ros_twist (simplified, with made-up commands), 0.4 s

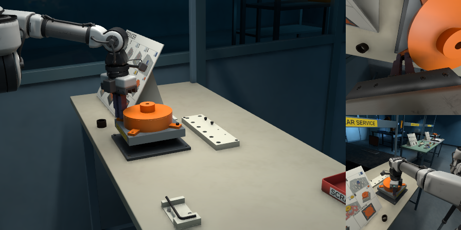R 569 214 84, 0 0 -100, 43 -90 0, 9. Base. Camera 263 -946 490, 36 87 -33, 92 -39 -3

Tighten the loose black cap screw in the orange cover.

twist: {linear: {x: -0.001, y: 0.000, z: 0.000}, angular: {x: 0.00, y: 0.00, z: -1.71}}
gripper: {position: 0.000}
cmd_vel: {linear: {x: 0.000, y: 0.000}, angular: {z: 0.000}}
